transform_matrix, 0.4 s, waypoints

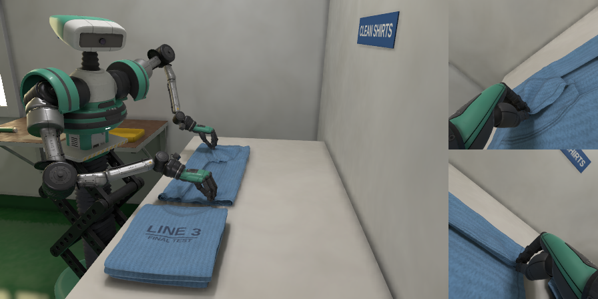R 544 -5 28, 44 11 -89, 86 22 45, 0, tips 15 37 125, 22 48 125, 8 48 126, -13 47 122, -28 49 109. L 328 458 43, 32 14 -94, -86 -39 -34, 0, tips 14 -44 125, 21 -52 126, 1 -50 125, -12 -47 121, -28 -49 109. Base. Camera 1028 -1014 589, -37 87 -32, 92 40 0
right matrix: -0.247 0.864 0.438 0.544 0.969 0.220 0.111 -0.005 0.000 0.452 -0.892 0.028; gripper: 0.000; thumb: 0.015 0.037 0.125; index: 0.022 0.048 0.125; middle: 0.008 0.048 0.126; ring: -0.013 0.047 0.122; little: -0.028 0.049 0.109
left matrix: 0.411 -0.855 0.315 0.328 -0.912 -0.387 0.139 0.458 0.003 -0.345 -0.939 0.043; gripper: 0.000; thumb: 0.014 -0.044 0.125; index: 0.021 -0.052 0.126; middle: 0.001 -0.050 0.125; ring: -0.012 -0.047 0.121; little: -0.028 -0.049 0.109
base: 0.000 0.000 0.000

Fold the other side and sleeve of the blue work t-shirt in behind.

right matrix: -0.247 0.861 0.445 0.544 0.969 0.218 0.115 -0.006 0.002 0.459 -0.888 0.025; thumb: 0.020 0.076 0.105; index: 0.018 0.028 0.115; middle: 0.005 0.037 0.120; ring: -0.013 0.048 0.122; little: -0.028 0.050 0.109
left matrix: 0.414 -0.851 0.324 0.327 -0.910 -0.388 0.146 0.458 0.001 -0.355 -0.935 0.037; thumb: 0.020 -0.079 0.105; index: 0.019 -0.031 0.116; middle: 0.005 -0.039 0.120
